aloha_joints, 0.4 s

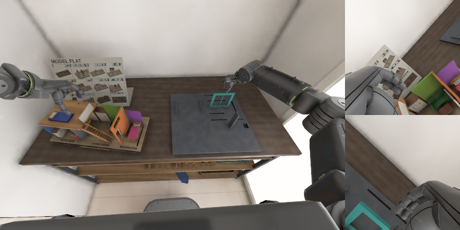R joints 75 49 -82 70 65 -49 29, 666 -339 168, 0 0 -100, 100 -2 0, 18, tips 13 24 105, 20 54 105, 5 55 105, -9 34 55, -18 33 50. L joints 108 86 -95 129 78 -69 36, 441 311 329, 0 0 -100, -99 17 0, 60, tips 13 -3 105, 20 -75 105, 5 -75 105, -8 -33 56, -18 -33 50. Torso joints 761. Base. Camera 128 -4 644, 61 -3 -79, -6 -100 0
[1.882, 1.508, -1.651, 2.250, 1.365, -1.199, 0.622, 0.74, 0.013, -0.003, 0.105, 0.020, -0.075, 0.105, 0.005, -0.075, 0.105, -0.008, -0.033, 0.056, -0.018, -0.033, 0.050, 1.306, 0.858, -1.440, 1.216, 1.135, -0.853, 0.502, 0.22, 0.013, 0.024, 0.105, 0.020, 0.054, 0.105, 0.005, 0.055, 0.105, -0.009, 0.034, 0.055, -0.018, 0.033, 0.050, 0.761, 0.000, 0.000, 0.000]

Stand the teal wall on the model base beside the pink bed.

[1.882, 1.507, -1.652, 2.249, 1.365, -1.199, 0.622, 0.74, 0.013, -0.003, 0.105, 0.020, -0.075, 0.105, 0.005, -0.075, 0.106, -0.008, -0.033, 0.056, -0.018, -0.032, 0.050, 1.254, 0.839, -1.444, 1.180, 1.113, -0.795, 0.508, 0.22, 0.013, 0.024, 0.105, 0.020, 0.055, 0.105, 0.005, 0.055, 0.105, -0.009, 0.034, 0.055, -0.018, 0.033, 0.049, 0.761, 0.000, 0.000, 0.000]
